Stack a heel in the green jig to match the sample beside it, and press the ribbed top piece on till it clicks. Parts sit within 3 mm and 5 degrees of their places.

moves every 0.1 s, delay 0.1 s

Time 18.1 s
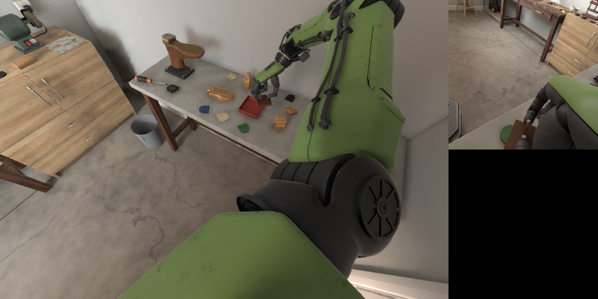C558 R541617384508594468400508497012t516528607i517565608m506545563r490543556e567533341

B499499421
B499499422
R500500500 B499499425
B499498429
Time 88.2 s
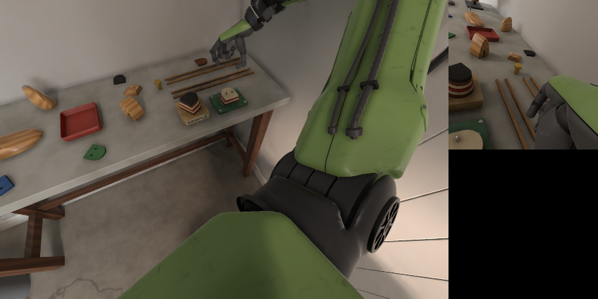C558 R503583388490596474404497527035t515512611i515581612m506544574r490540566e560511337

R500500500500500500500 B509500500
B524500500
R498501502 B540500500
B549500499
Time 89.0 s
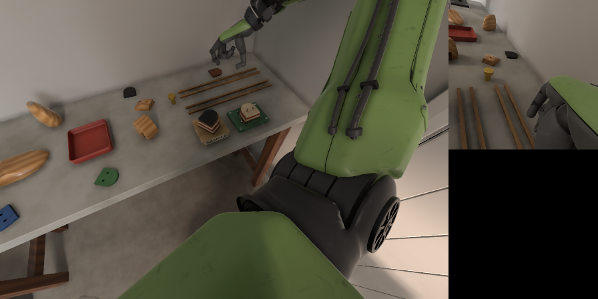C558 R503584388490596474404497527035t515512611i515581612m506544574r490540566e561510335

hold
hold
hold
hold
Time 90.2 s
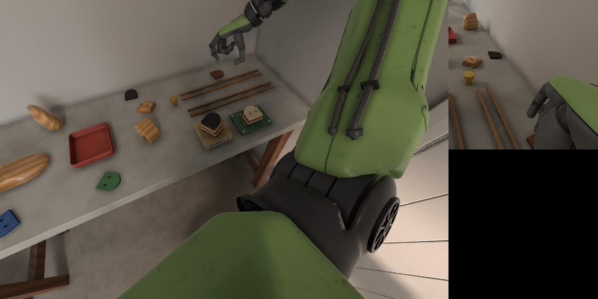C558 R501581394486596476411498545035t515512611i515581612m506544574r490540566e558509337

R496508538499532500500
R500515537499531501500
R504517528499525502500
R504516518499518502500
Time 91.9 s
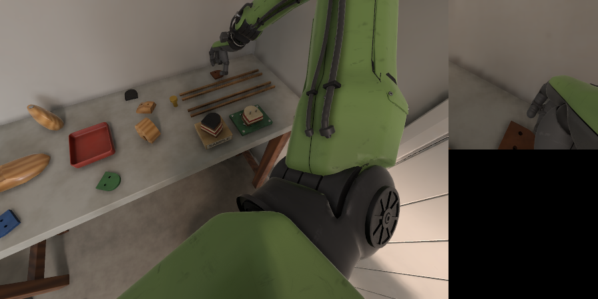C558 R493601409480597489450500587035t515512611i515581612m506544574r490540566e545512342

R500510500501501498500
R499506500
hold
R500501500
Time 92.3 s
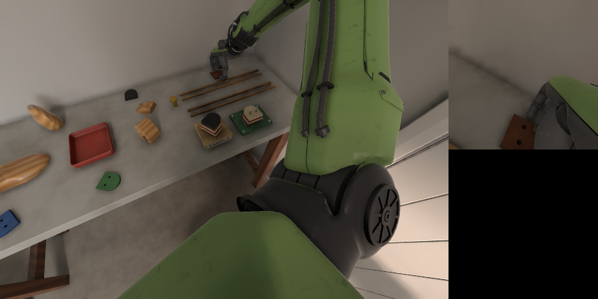C558 R493605409483598491452500588035t515512611i515581612m506544574r490540566e543513343

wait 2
R500501500500500500500t501504496i501496496
R500502500t501505495i501495496
R500502500t501504496i501496497
R500502500500500500500t501504498i501497499
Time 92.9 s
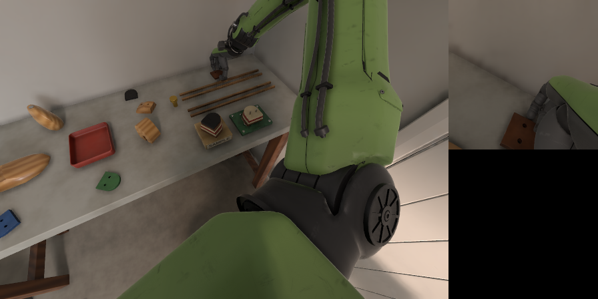C558 R493606409483598491452500588028t516517607i516576608m506544574r490540566e543514343

Rt501505500i501495500
hold
R500498500t500501500i500499500
R499494499500499501500t500504499i500497498m500500498r500500498
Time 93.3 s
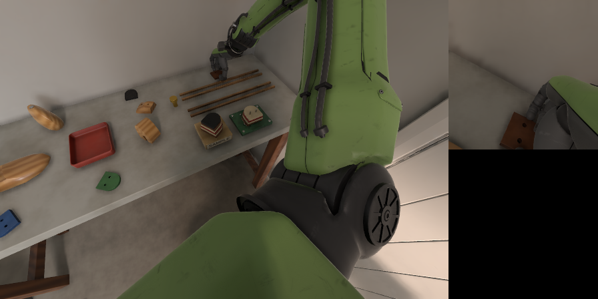C558 R493606409483598491452500588026t516519607i517574608m506544574r490540566e542514343

R499488497500495500500m500500497r500500497
R499482494500489499500t500505499i500495499m500500497r500500497
R499477490500481497500t500506499i501494499m500500497r500500497
R498475485500475494500i501493498m500500497r500500497
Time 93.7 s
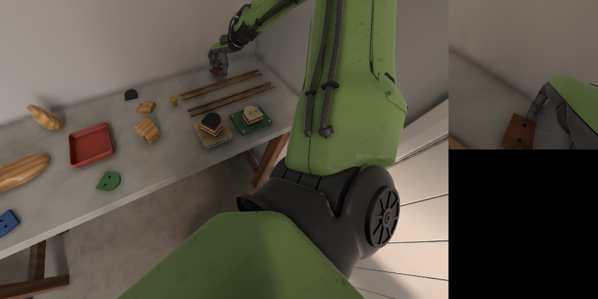C558 R493600407485598489442500582025t516519607i516575608m506544571r490540563e544512342

R499475483501471494500t500507498m500500497r500500497
R500477481501470494500t500508498i501492497m500500497r500501497
R503479480501471495500
R505481479501471496500i501491497m500500497r500501498
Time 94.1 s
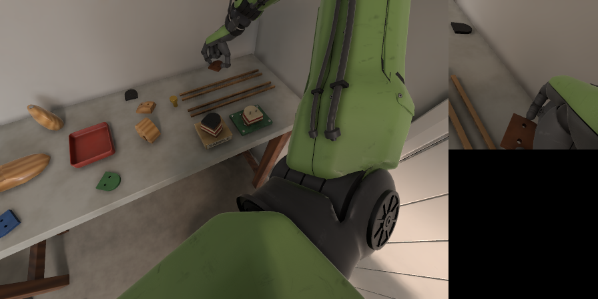C558 R493590400500599487414506550025t516519607i516574608m506544567r490541559e545507340

R506484478500470497500
R507487478500470497500m500500497r500501498
R508492477499470498500
R509497476497471498500
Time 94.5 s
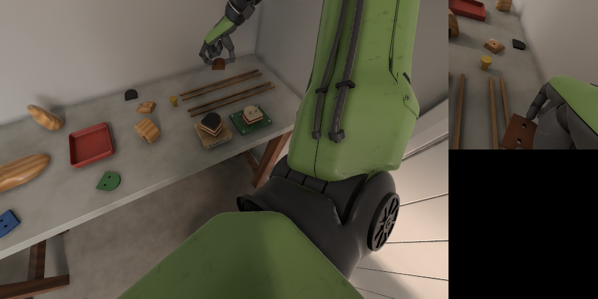C558 R496583389510599490401510502025t516519607i516574608m506544564r490542556e545504338

R510503476496472499500
R510508477495473499500
R508509482495479500500
R505507487497486500500
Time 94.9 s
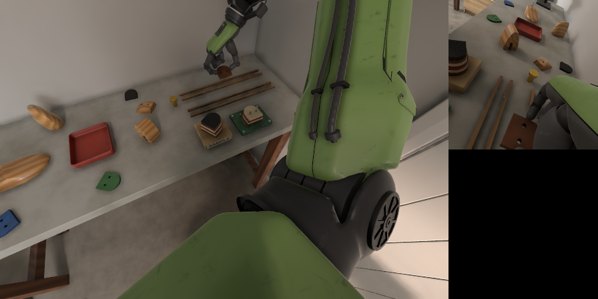C558 R500586380515598489407510464025t516519607i516574608m506544563r490542556e543505339

R503504493498492500500m500501499r500501499
hold
hold
R500500500
B499500500
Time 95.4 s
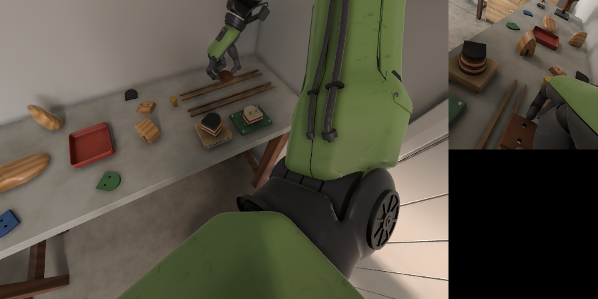C558 R501587378516598488410509457026t516519607i516574608m506545562r490543555e542506340

B491500500
B476500499
B460500499
B451500498
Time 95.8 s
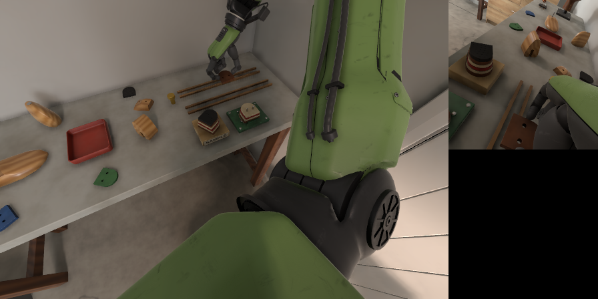C558 R502587378516598488410509457026t516519607i516574608m506545562r490543555e542506339

B450500498
B456500499
B468500499
B484500500
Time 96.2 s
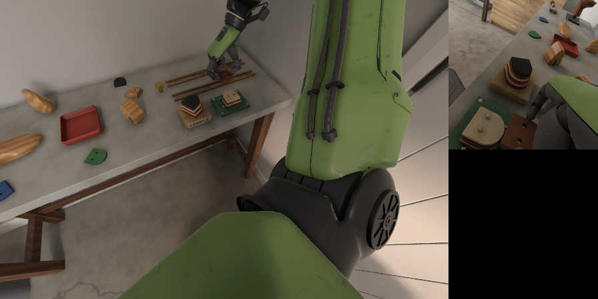C558 R501586378515598489410509457026t516519607i516574608m506545562r490543555e541506340

hold
hold
hold
hold
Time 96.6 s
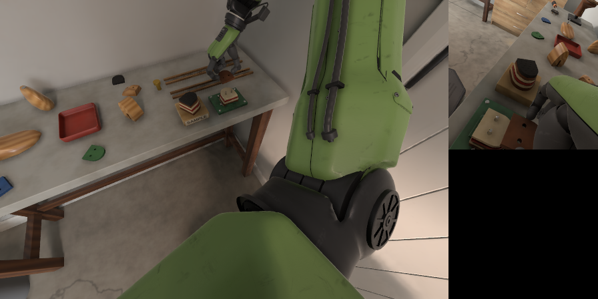C558 R501587378516598488410509457026t516519607i516574608m506545562r490543555e542506339

hold
hold
R501501494498500501500
R504501487495499502500
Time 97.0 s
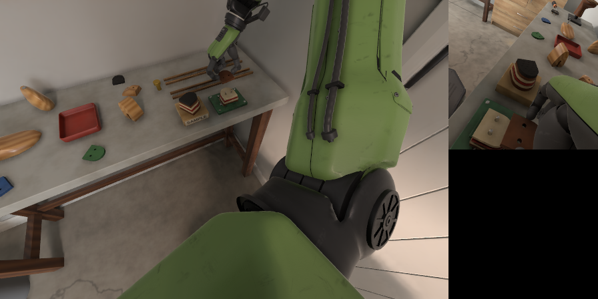C558 R501587378515598488410509457026t516519607i516574608m506545562r490543555e542506340

R506502482494499503500
R505505482493500504500
R504508486495500503500
R502509491497500501500
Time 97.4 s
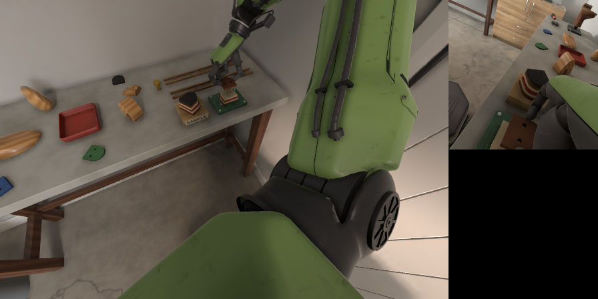C558 R503588370511597479410501456026t516519607i516574608m506545562r490543555e547507339

R501507496
R500505499
R500504500
R500504500
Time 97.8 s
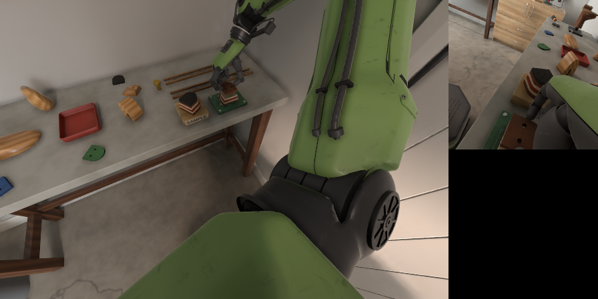C558 R504592369510597478410500456026t516519607i516574608m506545562r490543555e548509340

R500505500501500500500
R499506500
R499507500
R499506500501500500500
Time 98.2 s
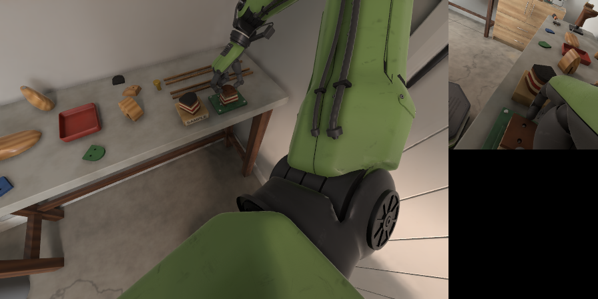C558 R503594369511597479410500456026t516519607i516574608m506545562r490543555e548509340

hold
R499501500
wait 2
R500500500t500505499i501496499
Rt500501500i500500501
R500498500t499498500i500502500
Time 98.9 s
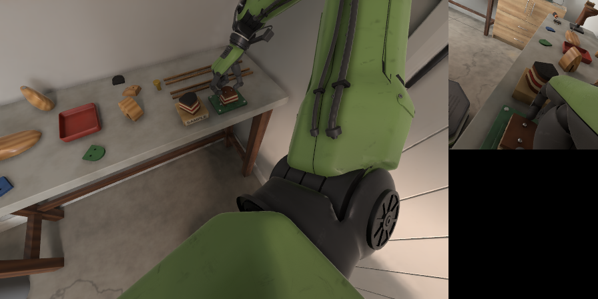C558 R503595369510597480410501456026t516519607i516574608m506545562r490543555e548510340

R500494500t499497501i500503500
R498486499500500501500t499495503i499506502m500499502r500499502
R493479496502500504500t500496502m500499506r500499505
R482472489508499509500i499502502m500498507r500497506
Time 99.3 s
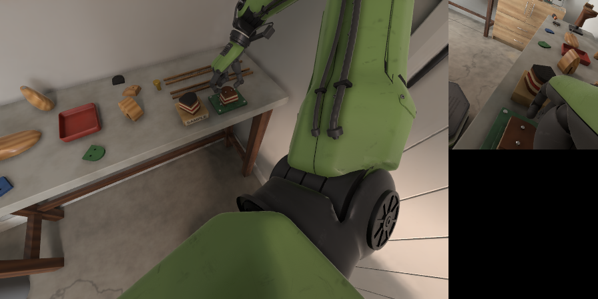C558 R503592369510597479410500456030t515516608i516578609m506545563r490543556e548508339

R471469483514498514500m500499507r500498506
R465473477518499515500m500500506r500499505
R465482475519500514500r500500504
R473490479516501510500
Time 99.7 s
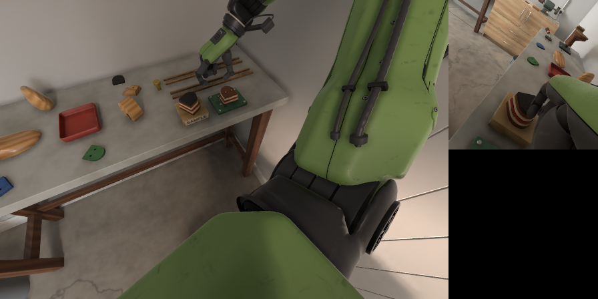C558 R491580363493600498412493454033t516514609i515580610m506543572r490540563e556500332

R483495486511501507500
R492498493m500500501
hold
R500500500
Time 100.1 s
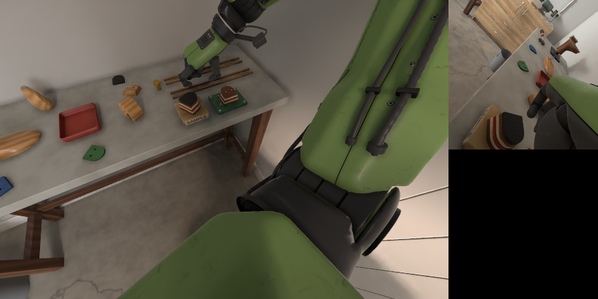C558 R482577357483597515412492453033t516514609i515580610m506543574r490540566e560496326

R500500500500500500500
B500500501
B500500511
B500500529
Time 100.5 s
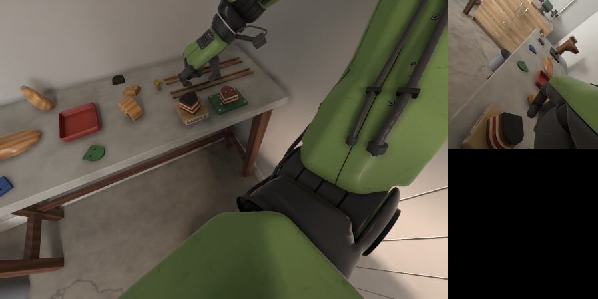C558 R482577357483597515412492453033t516514609i515580610m506543574r490540566e561496326

R499500500 B500500546
B500500552
B500500546
B500500531
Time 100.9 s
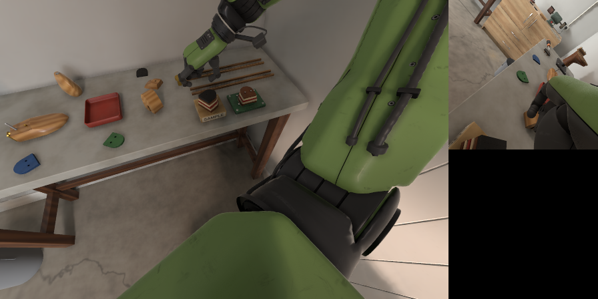C558 R482577357483597515412492454033t516514609i515580610m506543574r490540566e563496325

B502500512
B508500502
B520500502
B532500506
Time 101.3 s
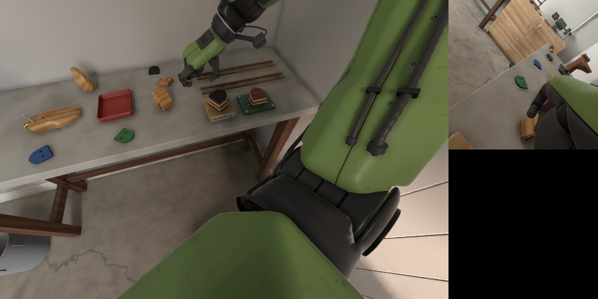C558 R482577357482597516412492453033t516514609i515580610m506543574r490540566e560496326

R497502503500500500500 B543500509
B552501512
B559501514
B563501513
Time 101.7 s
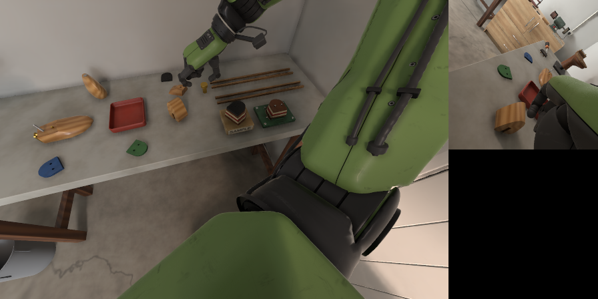C558 R482577357482597516412491454033t516514609i515580610m506543574r490540566e560496327

B565501513
B564501514
B560501512
R500500499 B553500511
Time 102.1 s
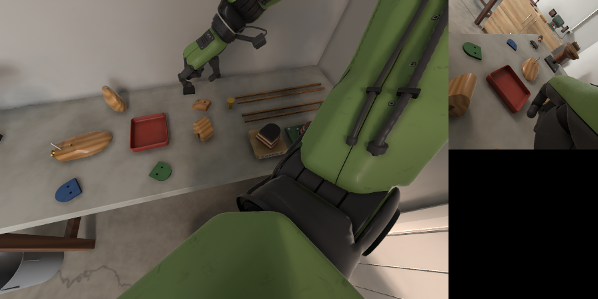C558 R482577357482597516412492454033t516514609i515580610m506543574r490540566e563496323

B546500509
B536500508
B524500507
B511500504
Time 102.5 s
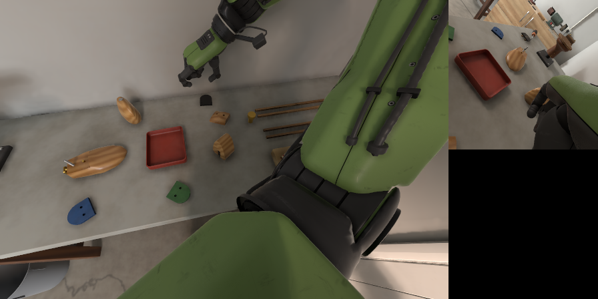C558 R482577357483597515412492454033t516514609i515580610m506543574r490540566e562496325

hold
hold
hold
hold
